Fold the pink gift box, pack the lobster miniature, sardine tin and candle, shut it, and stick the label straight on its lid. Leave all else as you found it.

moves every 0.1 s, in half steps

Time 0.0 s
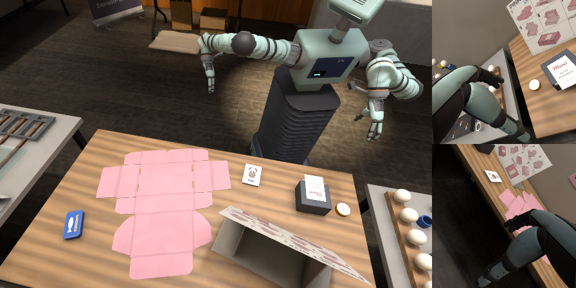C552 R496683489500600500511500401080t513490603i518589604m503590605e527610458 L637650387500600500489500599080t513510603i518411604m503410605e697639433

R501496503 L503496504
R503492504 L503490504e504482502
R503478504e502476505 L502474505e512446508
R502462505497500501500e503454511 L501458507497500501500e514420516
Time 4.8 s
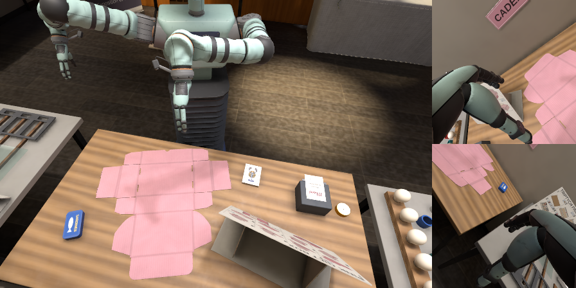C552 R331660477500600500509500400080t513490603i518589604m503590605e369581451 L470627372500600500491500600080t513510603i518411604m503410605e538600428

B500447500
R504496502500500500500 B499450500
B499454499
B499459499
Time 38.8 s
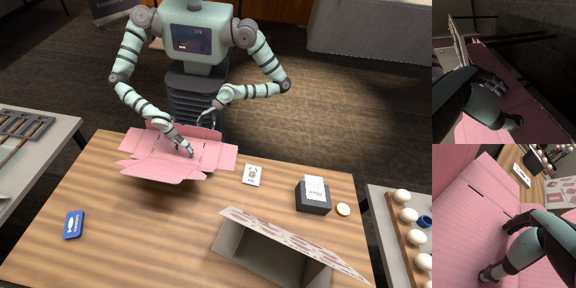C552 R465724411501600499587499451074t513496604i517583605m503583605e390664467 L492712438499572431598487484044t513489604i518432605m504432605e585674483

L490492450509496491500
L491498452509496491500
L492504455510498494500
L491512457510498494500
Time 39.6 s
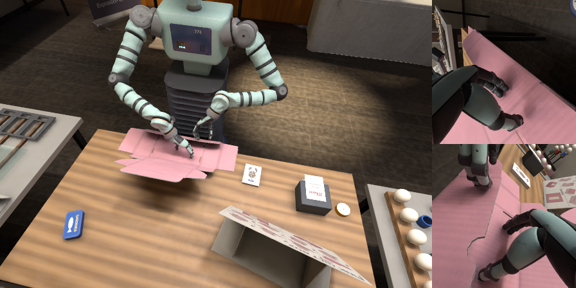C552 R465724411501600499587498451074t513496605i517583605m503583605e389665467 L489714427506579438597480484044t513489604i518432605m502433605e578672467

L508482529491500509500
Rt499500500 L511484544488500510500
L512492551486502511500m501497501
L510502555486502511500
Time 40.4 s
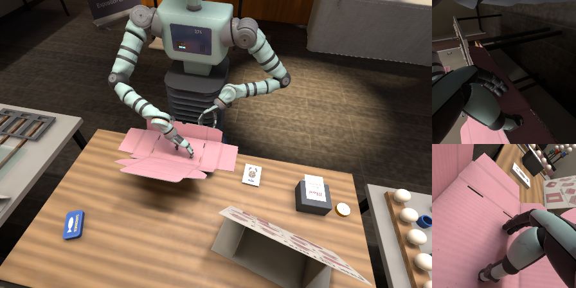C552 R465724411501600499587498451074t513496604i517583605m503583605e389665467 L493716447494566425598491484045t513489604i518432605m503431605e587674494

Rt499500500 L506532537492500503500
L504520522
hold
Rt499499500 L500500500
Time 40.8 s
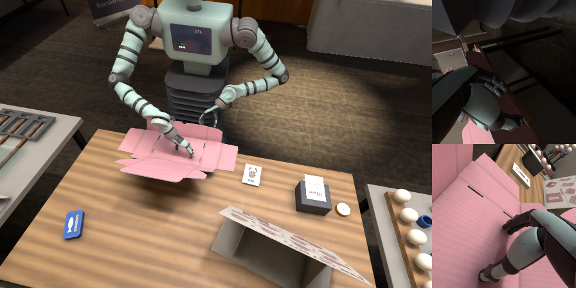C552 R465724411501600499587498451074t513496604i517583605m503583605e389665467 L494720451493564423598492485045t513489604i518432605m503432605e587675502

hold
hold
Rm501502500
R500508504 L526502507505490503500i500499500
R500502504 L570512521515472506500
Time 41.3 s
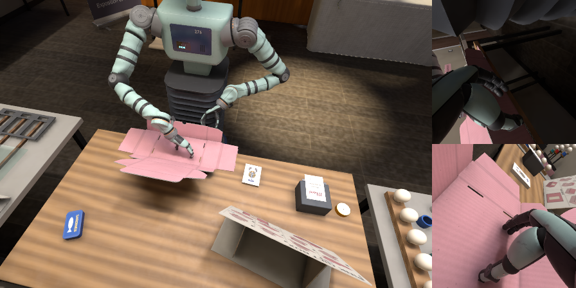C552 R465725411501600499587499451074t512496604i517583605m503583605e389665467 L499721452497566425599494490045t513489604i518432605m503432605e588674504

R500496504 L596514518520458510500t500501500m500499500
R501492503t501500500 L597508503520450513500
R499488502t501500500 L589498481520446513500t500502500i500499500m500498500
R499486502m500499500 L577490461520444515500
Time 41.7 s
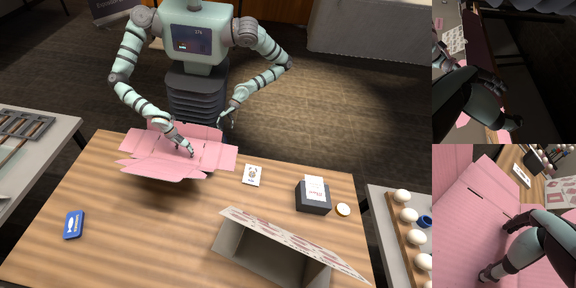C552 R465723412500600500587500451075t513496604i517583605m504585605e389664467 L520723450515578440596502527047t512491604i518431605m503431605e593666520

R497484501500502500500m499498500 L563482443518444518500t500502500i500498500
R495480502500504500500 L552476425519446521500
R492478503499506497500 L543470412519448523500t500502500i500498500m500498500
R489478503499510497500 L537468402520450526500
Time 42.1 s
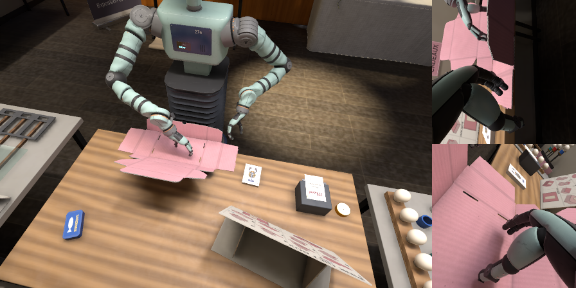C552 R464719412501600500585499448074t513496604i517583605m503583605e387663467 L531719433521589461577509563050t512492604i518429605m503429605e592669517

R484480505499512497500 L529468396521452529500t500502500i500498500m500498500
R479480505497512496500 L525470391521454533500
R472484506497512496500 L517474388522458536500t500502500i500498500m500498500
R469490509497514496500 L510478384523462539500
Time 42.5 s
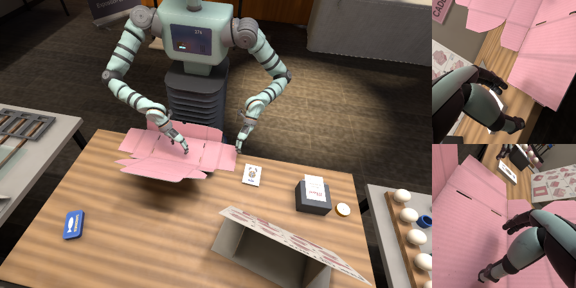C552 R459716412503600498580496440074t513496604i517583605m503583605e382663470 L535714409506598483549512586054t512494604i518427605m503427605e589673498

R469492509498516499500 L499484385523468543500t500502500i500498500m500498500
R469496509498516499500 L486490387524472546500
R471498508498514499500 L476496393522476549500t500502500i500498500m500498500
R471502508500516500500 L465504401519480550500
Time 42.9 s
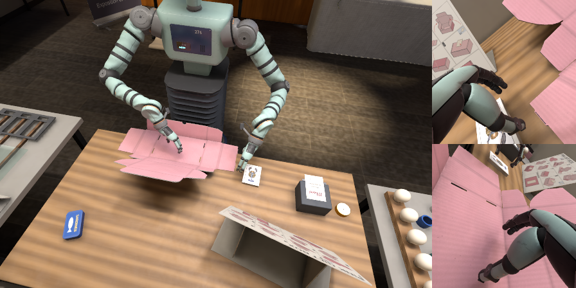C552 R454716414504600496573495432074t513496604i517583605m503583605e377664475 L531713388477597498529508595057t512495604i518426605m503426605e582674476

R476504508500516500500 L453512413517484554500
R481506506502516501500 L445518427515486555500e427518437
R486508506504516502500 L441522440514486557500e420522450
R488508505503516504500 L438526455512488556500
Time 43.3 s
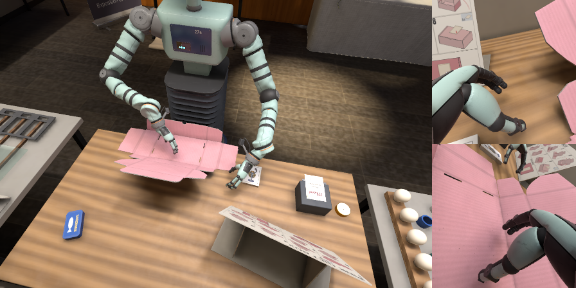C552 R449718415502600498563497423074t513496604i517583605m503583605e375667479 L517716370435575507514503599059t512496604i518425605m503425605e567677462

R492508503503516504500 L440526467509488556500
R496508503504516502500 L446524479509486556500
R496506503504512502500 L460518491507490544500
L480508499
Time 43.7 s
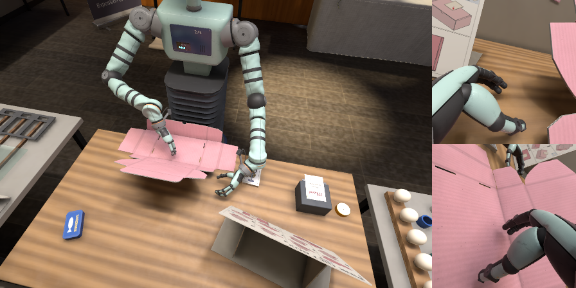C552 R448720415501600500555500417074t513496604i517583605m503583605e377669480 L506720365412547506507500600059t512496604i518425605m503425605e551679456

L495500502500498504500
hold
hold
hold
R502508501 L477502506
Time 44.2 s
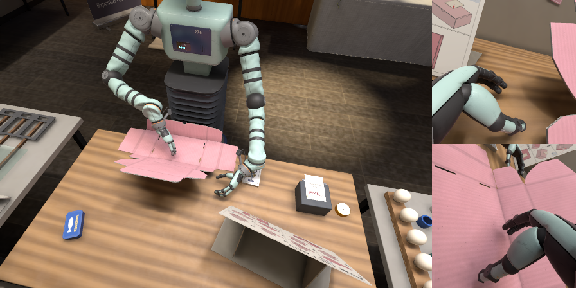C552 R448720415500600500555500417074t513496604i517583605m503583605e377669480 L506720365412546505506500600059t512496604i518425605m503425605e550680456

R502518501 L456508511
R501520503 L456510520
R499518502 L468506531
R499514502 L484500544
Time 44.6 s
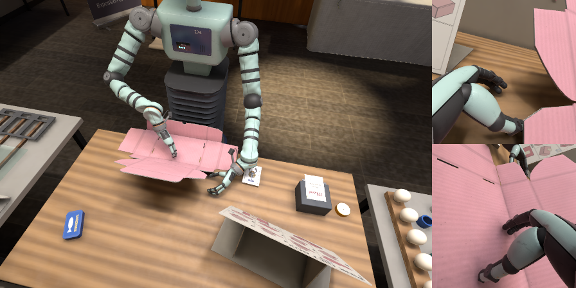C552 R448724415500600500555500417074t513496604i517583605m503583605e379671481 L497723369412547505506500600059t512496604i518425605m503425605e548683460

R501512503 L498492551
L500482552501498498500
L495476549499498497500t501501500
L483474545500496496500
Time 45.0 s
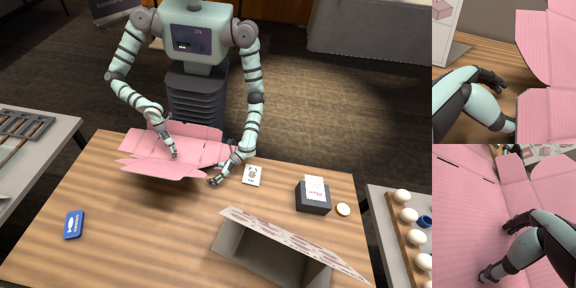C552 R448725415501600499555499417075t512495604i517583605m503582604e379671481 L497720380412548504505500600058t512496604i518425605m503425605e555687471

Rt501501500 L472474542501494494500
Rm501501502 L459478531499494493500t501502501
Rt501502501 L451484522498494495500t501499501i500502500m500502501
L452492518499496497500t501494500i500503500m500502500
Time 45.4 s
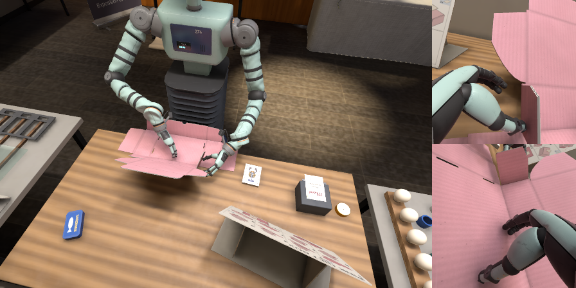C552 R448725415501600499555498417075t512495604i517583605m503582605e379671481 L489716387415553500500500600059t512497605i518425605m503425605e555690478

L460500517t501486499i500507500m500504500
L469504516501502503500t502479498i499512500m500506500
Rm501502501 L478502511501506503500t502479497i499514499m500508499
L478502509500510504500t501485497i500513499
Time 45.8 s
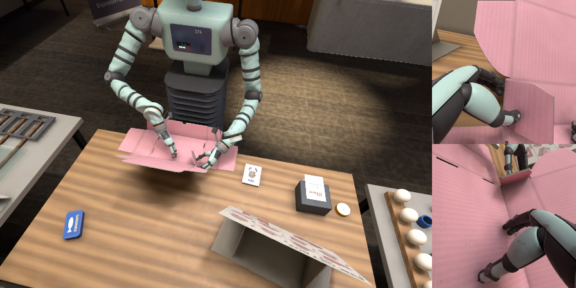C552 R448725415501600498555498417074t513495605i517583605m503582605e379671481 L482716390415552501501500600033t513479604i517434605m503431605e552691479

Rt501502500 L481502506500510504500t501484495i500515497m500511498
L486502506503508504500t500494499i501508499m500507500
Rt500502500m501503502 L487502504504508505500t500505502i501501500m500503501
L489502503504508505500m500500501
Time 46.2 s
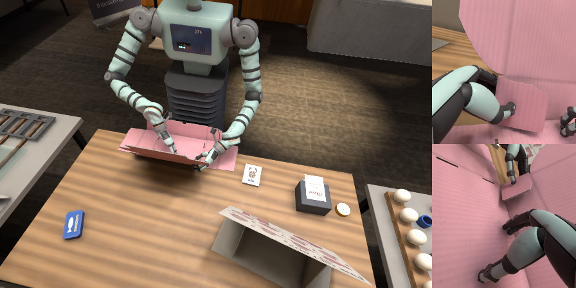C552 R448725415501600498555498417074t513495604i517583605m504582605e379671481 L479717392413549507508498600016t513470602i517443604m503440604e552690477

L489502503505508503500t500504501i500500501m500501500
Rt500502500 L490502502505508503500t500497499i500502500m500501500
L492500503505508503500t499504501i500498500m500502500
L492500503506506501500t500500501i500502500m500500501
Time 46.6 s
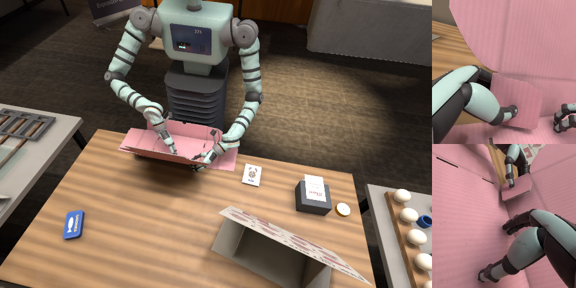C552 R448724415501600498555498417074t513496604i517583605m504582606e379671481 L477718393413546515514495599021t513474603i518441605m503441605e552689474

L493500501504504500500t501490498i500509498m500503499
Rm500503501 L495500502502506501500t503478492i500515496m500506498
Rm500503500 L495500502502506501500t503477490i500515495m500507497
Rt500501501 Lt502483493i499514495m500507498
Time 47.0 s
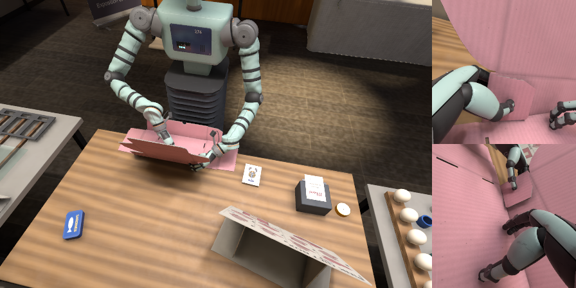C552 R448724415501600498555498417074t513496604i517583605m504583606e379671481 L476718393413545519518492598005t514464600i518447604m503446603e551688472

L502498501t500491497i499510497m500503499
L518498500t500498499i500503499m500499501
L536498500t500501500i501501500m500497501
L553496498i501500500m500496501
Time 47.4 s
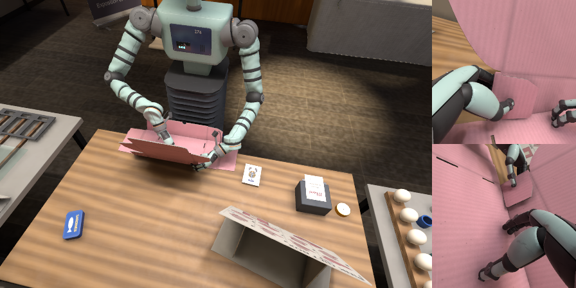C552 R448724415501600499555499417073t513497605i517583605m504583605e379671481 L479718393413546520518492598004t515464600i518446604m503447603e554688472

L561494495t499500500i500503499m500499500
L565492495t500499500i500503499m500499500
Rt500499499 L562492494t500503500i500500499m500497500
L536494496t499515503i500490501m500490501
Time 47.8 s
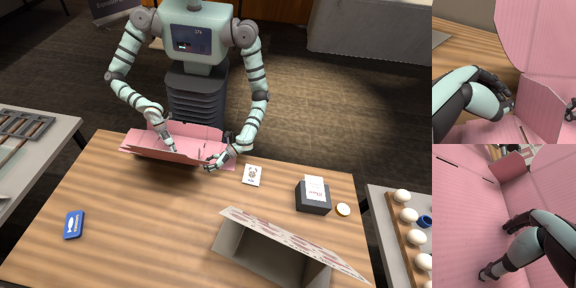C552 R449724415501600499555499417073t512497605i517583605m504583605e379671481 L493717391413545520518492598006t514464601i518447603m503445603e561686473

Rm500502501 L512496499t499524504i500482502m500484502
Lt499525503i500483501m500484501
Lt499518501m500490500
Rm500501501 Lm500496500
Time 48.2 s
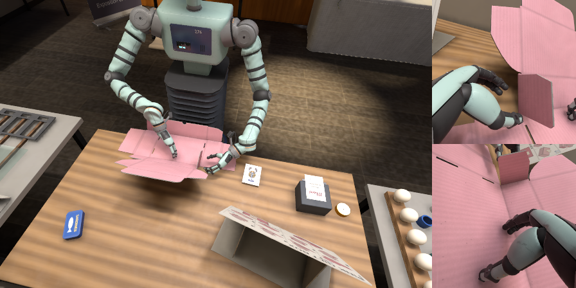C552 R449725415501600499555498417074t512497604i517583605m504584605e379671481 L494717391413545520518492598045t513487604i518430605m503429605e561686473

Rt501499500 Lt500505500
hold
L513496518i499499500m500499500
Rm499501501 L539492551498496499500t500501500
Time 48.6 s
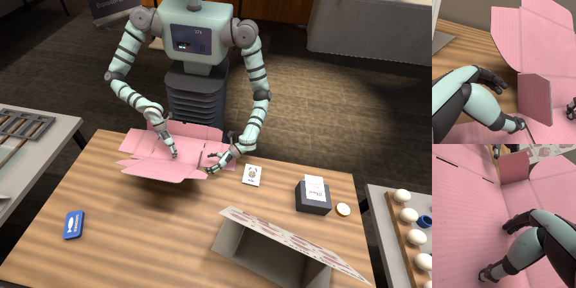C552 R449725415501600499555498417074t513496604i517583605m504583605e379671481 L495717393413545520518492598055t513495604i518427605m503427605e563686475

Rt500499500 L560490576496494500500
L566488586496496500500e548498599
Rm499501502 L566492590498496499500i500499500
R496510503504500502500t501498500m500500502 L563494591499494497500
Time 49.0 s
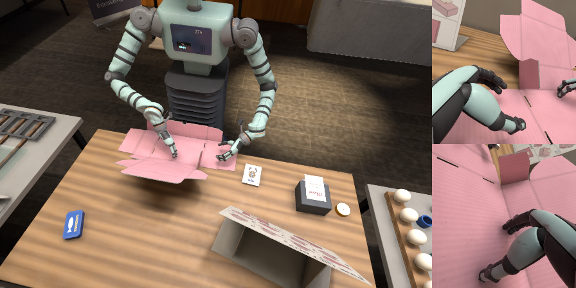C552 R449725415501600499555498417074t512496604i517583605m503584605e379671481 L510715410413547515513494599056t513495604i517426605m503426605e574685495

L555496594498494499500t500501500m500499500
L545500595498496499500
L535506599497498501500t500502500i500499500
Rm500499501 L521510603496500507500e481484607
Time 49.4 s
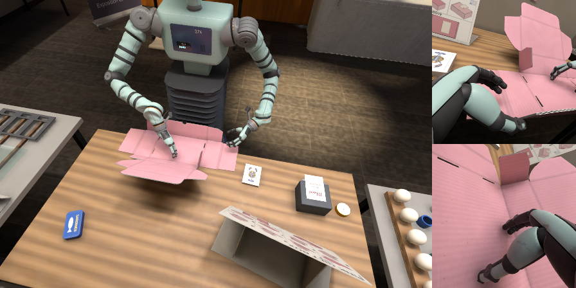C552 R449724415501600498556498417076t513495604i517583605m503584606e379671481 L519715428413548510509495599057t513496604i517426605m503425605e579680518

Rt501500500 L506514593496498516500t500501500
Rm500498501 L488516571496492525500
Rt501501500 L484512544498492521500
L491506518499496511500
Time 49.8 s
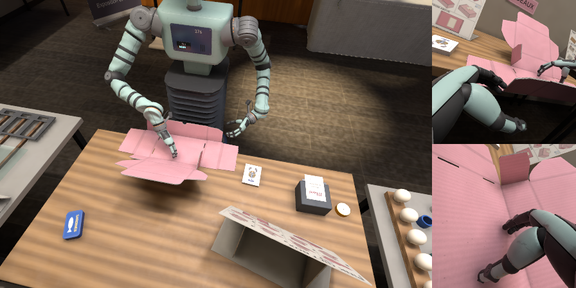C552 R448725415501600498555498417076t513495604i517583605m503585605e379671481 L520718446407535505505500600059t513497604i517425605m503425605e569680535

Rm500497501
Rt500501501m500496501
hold
Rm500496501
